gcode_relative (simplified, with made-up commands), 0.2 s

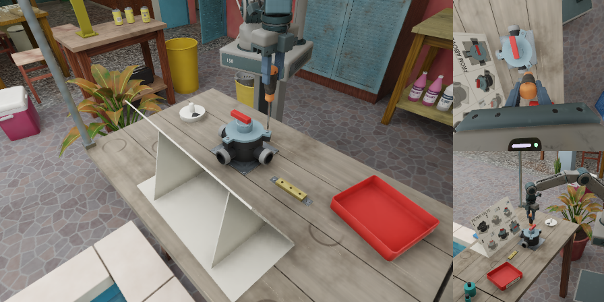R 593 340 272, -1 0 -100, -94 33 1, 30. Camera 1201 613 581, -63 -44 -65, -55 83 -3

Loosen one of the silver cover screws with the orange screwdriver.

G91 G1 X-0.2 Y0.4 Z-6.7 A0.0 B0.1 C4.1 S20.2
